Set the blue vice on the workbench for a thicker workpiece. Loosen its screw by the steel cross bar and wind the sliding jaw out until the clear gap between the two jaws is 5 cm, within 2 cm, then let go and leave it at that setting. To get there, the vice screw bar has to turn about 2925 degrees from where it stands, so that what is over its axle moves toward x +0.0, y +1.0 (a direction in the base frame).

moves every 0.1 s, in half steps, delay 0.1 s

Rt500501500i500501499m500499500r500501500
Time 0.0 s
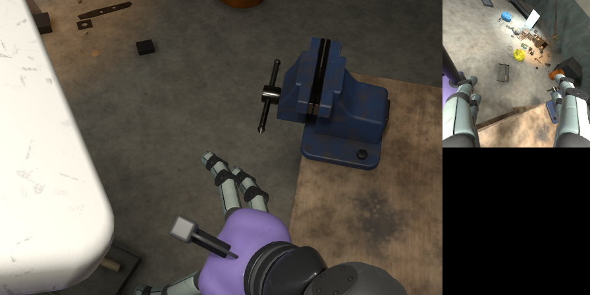C554 R497645325453565560543457580126t518426647i518574647m482574647r482426647e464623235

Rt500501499i500514493m500497500r500503500
Rt500515504i500517491m500482505r500518505
Rt500528507i500516491m500482505r500518505
Rt500528506i500516490m500482504r500518504
Rt500528503i500513491m500482502r500518502
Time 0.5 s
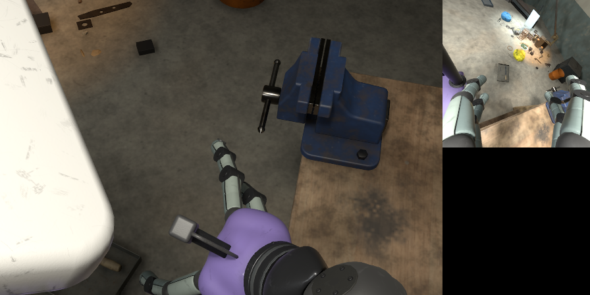C554 R497645325453565560543457580126t518451653i518593637m482556651r482444651e464623235

Rt500528500i500511492m500482502r500518502
Rt500526498m500482500r500518500
Rt500519496i500505495m500482499r500518499
Rt500512496i500504496m500482498r500518498
Rt500508496m500482497r500518497
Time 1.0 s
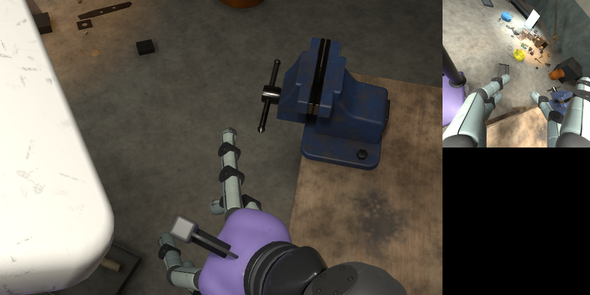C554 R497645325453565560543457580100t518486650i518602630m482529652r482471652e464623235

Rt500506496m500483496r500517496
Rt500504498m500484496r500516496
Rt500502499
R499506512500504500500
R497516530500512500500
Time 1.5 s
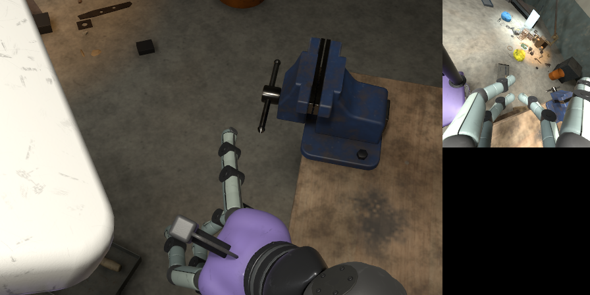C554 R497645326454565560544457579094t518492647i518602630m482509647r482491647e464622235

R497528553499522498500
R496540573501532497500
R497546584501536497500
R497546584501536497500
R498546586501536497500
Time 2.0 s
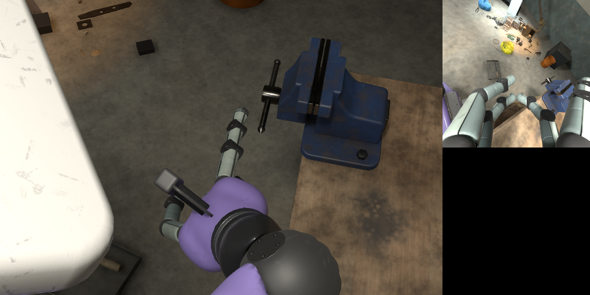C554 R496656345473566570563457565094t518492647i518602629m482508647r482492647e462622236

R498548586501536497500
R498548586501538497500
R498548586501538497500
R498546586501536497500
R500548587500536496500
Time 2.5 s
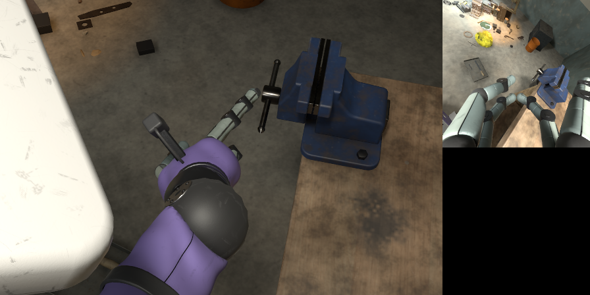C554 R496669369499566575580456540095t518492647i518602629m482508647r482492647e462621247

R500548582500536496500
R501544580503534496500
R501540575504532498500
R501540575502530499500
R501540575501530497500e510514584
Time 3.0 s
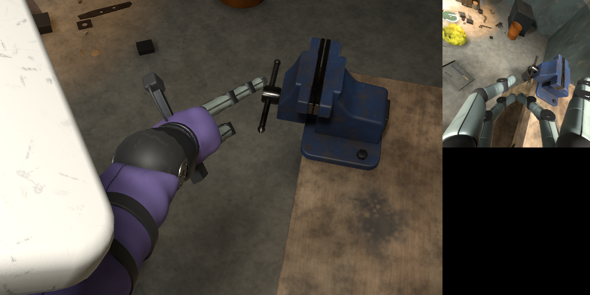C554 R497681390523566572588454514095t518492647i518603629m482508647r482492647e467622266

R503544579503532496500
R499546583503534496500
R507548586501538497500
R505548587501538497500
R500500500500500500500
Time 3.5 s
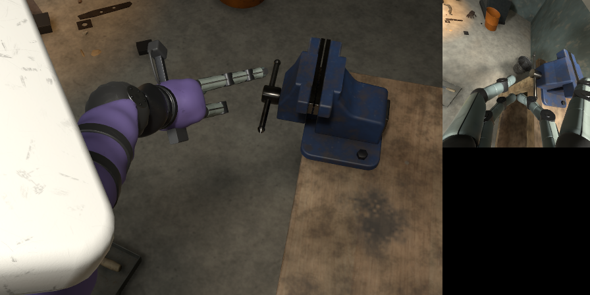C554 R499694413546565560587452486095t518492647i518603629m482508647r482492647e463631295

hold
hold
hold
hold
hold
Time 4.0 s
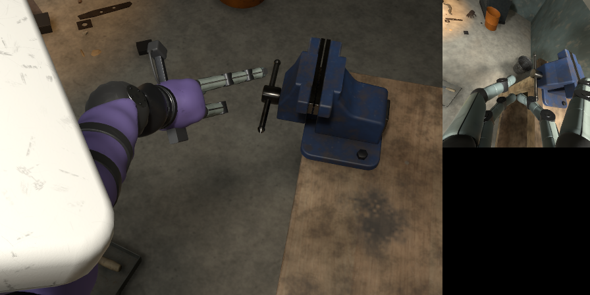C554 R498692408542565564587452492095t518492647i518603629m482508647r482492647e465628289

R499502503
R494506505497500499500
R487514513494498496500
R479524521492498493500e508514530
R474532528491498491500e513520540
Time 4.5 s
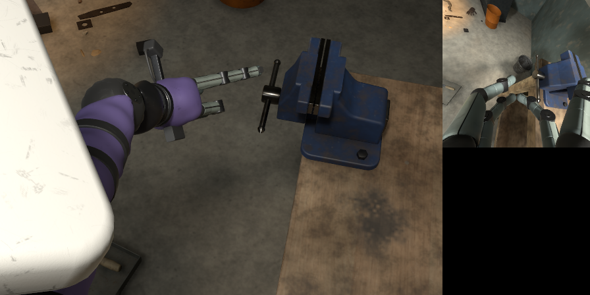C554 R495695411543566561586450495095t518492647i518603629m482508647r482492647e465630293

R473538536489498492500e516528550
R469540542489498492500e519534557
R473540545492502493500e526540561
R477536545496504493500e530546561
R484530544499506494500e537550557
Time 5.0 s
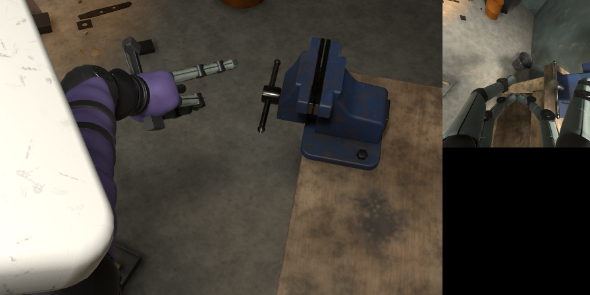C554 R488706422548568556582443498095t518492647i518603629m482508647r482492647e471640308

R494522543504510498500e543552555
R506514539507514501500e544552548
R519506533510516502500e544552541
R529502528511518504500e545552533
R537498520512520505500e542546526
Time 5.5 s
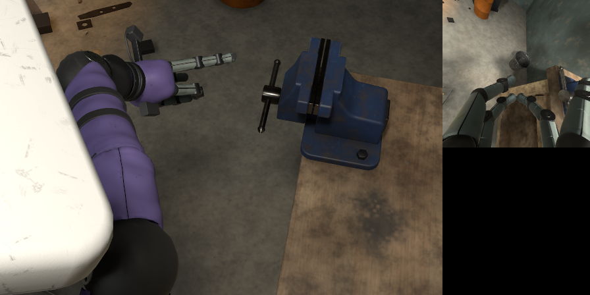C554 R491709432555565552582444484095t518492647i518603629m482508647r482492647e483655321

R537496513510518506500e537540520
R538496508510516506500e531532514
R531498505507514505500e522524509
R519498502504508503500e512514505
Re505506502
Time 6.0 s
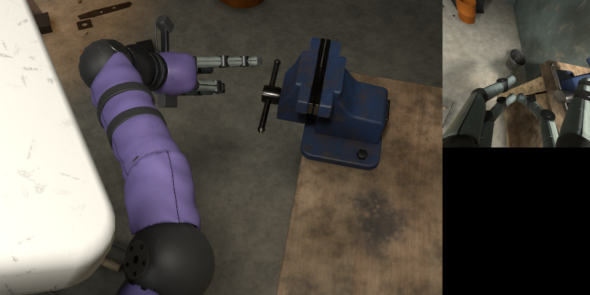C554 R500708434558565549581451469095t518492647i518603629m482508647r482492647e490663325

R502500499
hold
hold
R521508516
R544516530
R549526532500502500500
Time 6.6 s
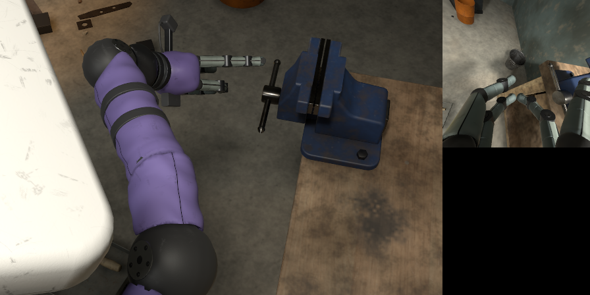C554 R502709435558564549581450469095t518492647i518603629m482508647r482492647e491664325

R538530528
R526538525
R517546521
R506552513
R501560502
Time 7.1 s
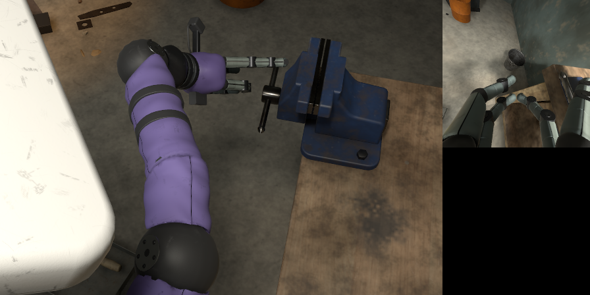C554 R511720443559565548581450468096t518492647i518603628m482508647r482492647e491675332

R494570483i500502498e524510495
R490578462501500502500i500502498
R484566432
R479542408i500500499
R478504397i500499500e531434445
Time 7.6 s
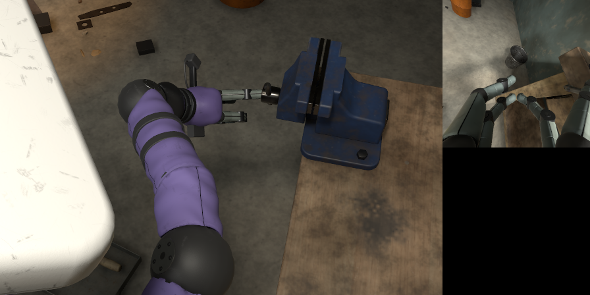C554 R509736434559564550581449470099t518492647i518607625m482508647r482492647e498670326

R480468401i500499500
R487430424
R492404453i500507494
R502394495i500509493
R511396530e486488498
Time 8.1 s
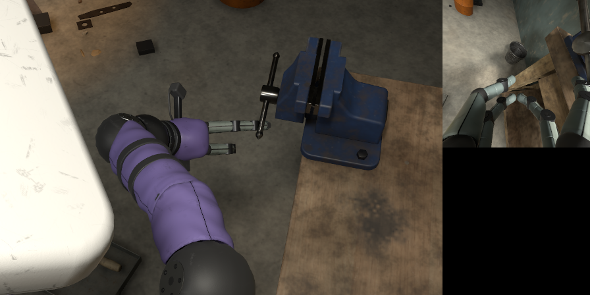C554 R504723416558565549581451470085t518492647i518593636m482508647r482492647e499654313

R517416567e484522530
R523448591i500511491
R518494600i500509492
R517532594i500505495
R512568570i500502498
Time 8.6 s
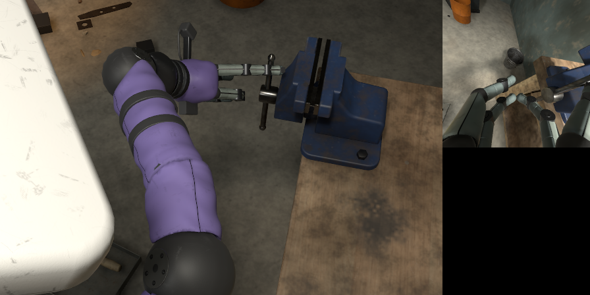C554 R509711436559565549581451467102t518492647i518610621m482508647r482492647e492668327

R505594542i500495506
R496608502i500492509e519536511
R488606466i500488512e539508488
R481580429i500486513e544474467
R477548404i500486513
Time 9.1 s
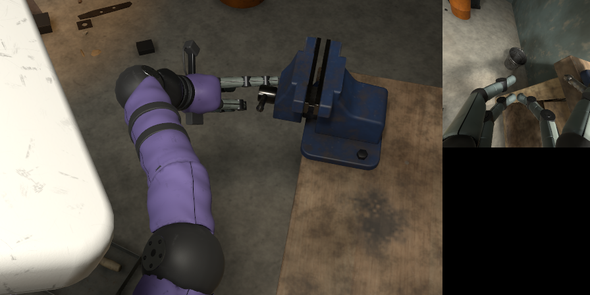C554 R508734438560564549580448470100t518492647i518608624m482508647r482492647e496673329

R479502399t500501500i500486512
R483460406t500501499i500496503
R485426429t500500499i500509493
R491404460t500499500i500507495e497442453
R501396502i500506496e490468476
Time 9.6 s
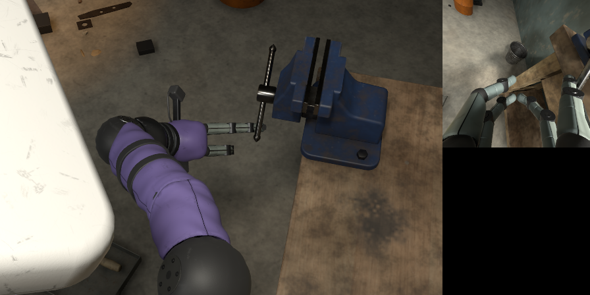C554 R503727416558565550581450469075t518493646i518584643m482508647r482492647e499655314

R512400539i500506496e484494503
R518422573i500510494e477524536
R520444599i500514492e470550562
R528482616i500517491e467572574
R537534611i500516489e472590574
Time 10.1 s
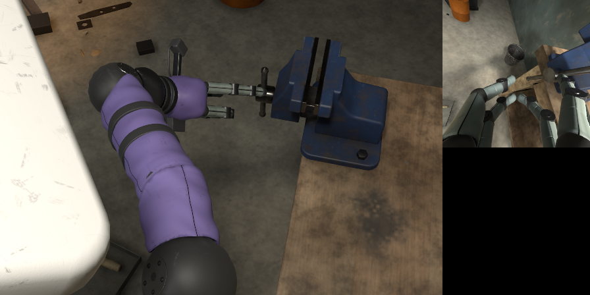C554 R505708431560563549580453463080t518492646i518587640m482508647r482492647e493663324

R517580570i500515488e483582555
R502596537i500514487e498560532
R496606497
R489602461i500496504
R482582427
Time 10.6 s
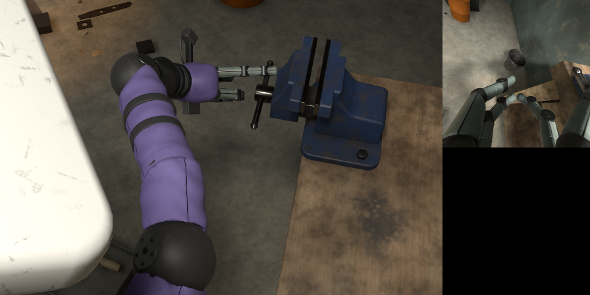C554 R508729441560563549580448469103t518492646i518611620m482508647r482492647e493675331

R477548404i500493507
R482512409i500490509e532444451
R486486427i500491507
R493486459i500496504
Ri500505497
